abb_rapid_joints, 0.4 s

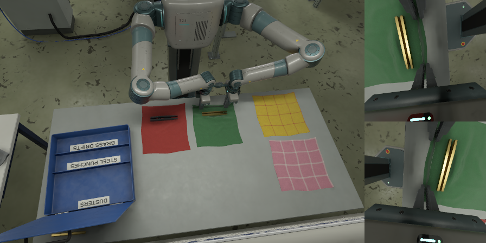R joints 86 10 -106 119 78 -77 21, 409 36 893, -1 0 -100, 100 -1 -1, 7. L joints 97 40 -124 135 73 -66 6, 413 189 893, 0 0 -100, -100 1 0, 7. Torso joints 759. Base. Camera 1074 -201 2045, -45 9 -89, 12 99 4
T_ROB_R: MoveAbsJ [85.9,9.8,-106.5,119.0,78.2,-76.8,21.5], vmax, fine, tool0;
T_ROB_R: g_MoveTo 7.1;
T_ROB_L: MoveAbsJ [97.3,39.7,-123.6,134.5,73.0,-65.8,5.9], vmax, fine, tool0;
T_ROB_L: g_MoveTo 7.0;
Set_torso [759.2];
Set_base [0.0,0.0,0.0];

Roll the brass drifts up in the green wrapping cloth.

T_ROB_R: MoveAbsJ [85.9,9.6,-106.7,117.9,78.3,-77.0,20.7], vmax, fine, tool0;
T_ROB_R: g_MoveTo 4.1;
T_ROB_L: MoveAbsJ [97.0,39.9,-123.6,133.7,72.8,-65.4,5.1], vmax, fine, tool0;
T_ROB_L: g_MoveTo 4.1;
Set_base [0.0,-0.1,0.0];
